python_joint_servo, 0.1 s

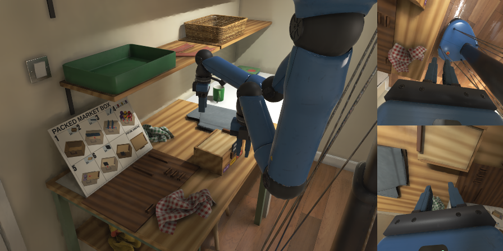R joints 7 24 83 0 -107 -27, 567 -267 242, 1 -1 -100, -34 94 -1, 40. L joints -52 -1 115 0 -114 154, 283 -39 229, 0 -1 -100, -98 -21 0, 18. Torso joints 837. Base. Camera 3 809 815, 45 -75 -48, -86 -51 0
right.servo_j([0.121, 0.418, 1.442, -0.001, -1.860, -0.463])
right.gripper.move(0.040)
left.servo_j([-0.902, -0.018, 2.000, 0.001, -1.984, 2.687])
left.gripper.move(0.018)
torso.move(0.837)
base.move(0.000, 0.000, 0.000)

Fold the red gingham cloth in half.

right.servo_j([0.128, 0.418, 1.440, 0.003, -1.858, -0.469])
left.servo_j([-0.908, -0.012, 1.993, -0.001, -1.987, 2.692])
base.move(0.000, 0.004, 0.004)
